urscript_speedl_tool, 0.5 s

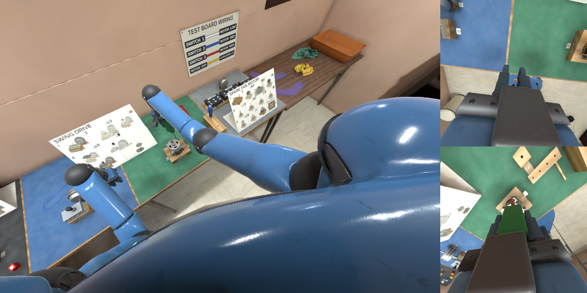R -283 646 502, -1 100 8, 100 0 6, 46. L -494 691 195, -12 98 17, 82 0 57, 22. Base. Camera 1740, 0 87 49, 100 0 0

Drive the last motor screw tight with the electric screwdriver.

speedl(in_tool([0.001, 0.000, 0.001, 0.00, 0.00, 0.00]), a=5) # right
rq_move(156) # right
speedl(in_tool([0.000, 0.000, 0.000, 0.00, 0.00, 0.00]), a=5) # left
rq_move(197) # left
set_base([0.000, 0.000, 0.000])
